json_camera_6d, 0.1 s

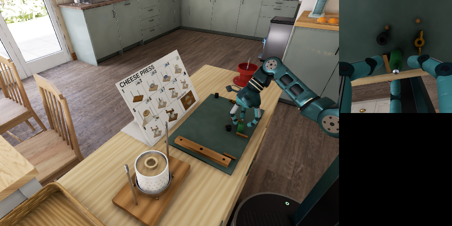R 314 31 837, 3 79 61, 97 -16 17, 46, tips 0 -31 153, 27 16 152, -27 16 153. Base. Camera 626, -3 -79 -61
{"arm": {"position": [0.314, 0.031, 0.837], "rotation": [-0.231, -0.586, 0.777, 0.973, -0.160, 0.168], "gripper": 0.046, "thumb": [0.000, -0.031, 0.153], "index": [0.027, 0.016, 0.152], "middle": [-0.027, 0.016, 0.153]}, "base": [0.000, 0.000, 0.000]}

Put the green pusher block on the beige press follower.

{"arm": {"position": [0.315, 0.043, 0.847], "rotation": [-0.234, -0.588, 0.774, 0.972, -0.166, 0.168], "gripper": 0.046, "thumb": [0.000, -0.031, 0.153], "index": [0.028, 0.015, 0.153], "middle": [-0.027, 0.015, 0.153]}, "base": [0.000, 0.000, 0.000]}
